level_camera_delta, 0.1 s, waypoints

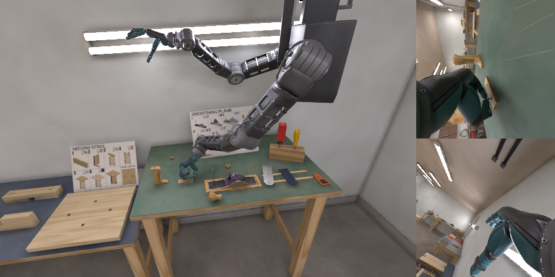R -313 31 938, -81 57 -10, -57 -82 -7, 96, tips 15 -12 123, 21 106 124, 4 106 125, -13 107 122. L -138 661 775, 11 64 -76, 99 1 15, 0, tips 17 -35 106, 19 -54 108, 7 -44 68, -10 -41 61. Base. Camera 680, -3 47 88, 100 5 0

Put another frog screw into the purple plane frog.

R500500500501499501500t500500500i500500500m500500500r500500500 L501500499498503498501t500498500i500503499m500500501r500500501 B500500500
